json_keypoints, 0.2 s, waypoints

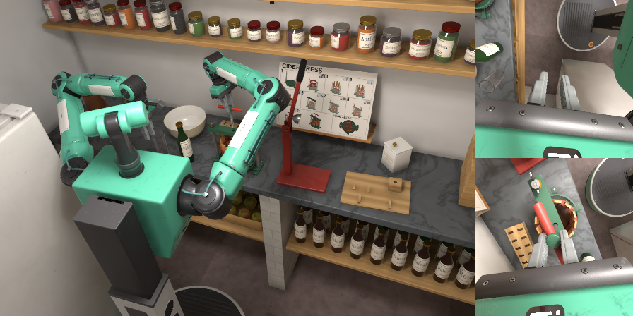R 626 -104 330, -7 -20 -98, -94 34 0, 21. L 318 103 400, 0 -2 -100, -99 14 0, 21. Base. Camera -681 -702 1341, 67 31 -67, 32 -94 -11
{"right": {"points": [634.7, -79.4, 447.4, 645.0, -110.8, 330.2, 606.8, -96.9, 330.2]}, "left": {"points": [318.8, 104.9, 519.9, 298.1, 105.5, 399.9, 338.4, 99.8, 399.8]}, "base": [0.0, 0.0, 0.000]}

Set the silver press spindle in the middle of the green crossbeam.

{"right": {"points": [636.0, -79.7, 445.4, 636.7, -107.2, 328.2, 617.9, -100.4, 328.2]}, "left": {"points": [318.7, 104.1, 520.1, 298.0, 104.9, 400.2, 338.3, 99.2, 400.1]}, "base": [-0.1, 0.0, 0.000]}
